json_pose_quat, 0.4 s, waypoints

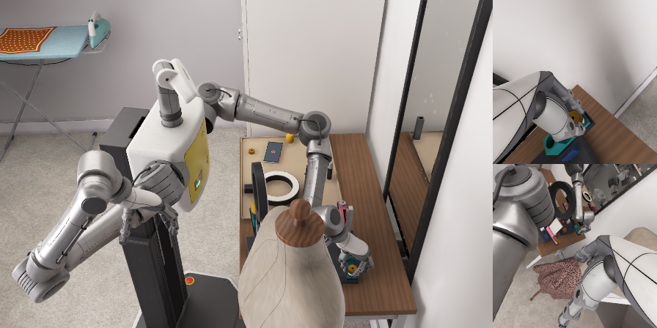R 129 -427 570, -3 -22 -97, 76 63 -17, 104, tips 9 -10 133, 25 112 135, 7 113 135, -11 113 131. L 653 -123 156, -2 1 -100, -100 4 2, 22, tips 15 -29 135, 26 -58 137, 6 -75 135, -11 -44 71. Base. Camera 588 -1190 1515, -19 73 -65, 97 22 -4
{"right": {"position": [0.129, -0.427, 0.570], "rotation": [0.031, 0.415, 0.903, -0.110], "gripper": 0.104, "thumb": [0.009, -0.010, 0.133], "index": [0.025, 0.112, 0.135], "middle": [0.007, 0.113, 0.135], "ring": [-0.011, 0.113, 0.131]}, "left": {"position": [0.653, -0.123, 0.156], "rotation": [0.004, 0.692, -0.722, -0.011], "gripper": 0.022, "thumb": [0.015, -0.029, 0.135], "index": [0.026, -0.058, 0.137], "middle": [0.006, -0.075, 0.135], "ring": [-0.011, -0.044, 0.071]}, "base": [0.000, 0.000, 0.000]}

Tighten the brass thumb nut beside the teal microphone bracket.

{"left": {"position": [0.652, -0.120, 0.155], "rotation": [0.010, 0.357, -0.934, -0.006], "gripper": 0.002, "thumb": [0.016, -0.043, 0.131], "index": [0.024, -0.052, 0.133], "middle": [0.006, -0.067, 0.133], "ring": [-0.011, -0.044, 0.067]}}
